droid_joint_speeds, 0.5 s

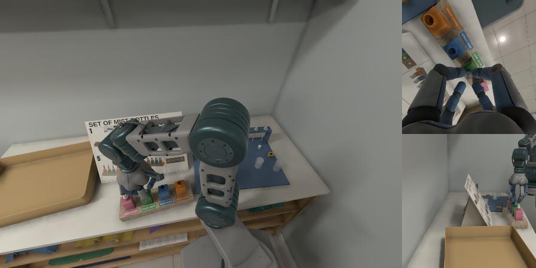R joints -22 -41 -5 126 3 58 -48, 352 312 141, 4 1 -100, -32 95 -1, 28, tips 0 -23 158, 23 0 157, 0 23 157, -24 0 157. Torso joints 544. Base. Camera 21 149 719, 71 -13 -70, -18 -98 0

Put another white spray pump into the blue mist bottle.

[0.38, 0.02, -0.29, 0.07, 0.00, 0.22, -0.40, 0.83, 0.000, 0.000, 0.000, 0.000, 0.000, 0.000, 0.000, 0.000, 0.002, 0.000, 0.000, 0.000, 0.000, 0.000, 0.000, 0.000]
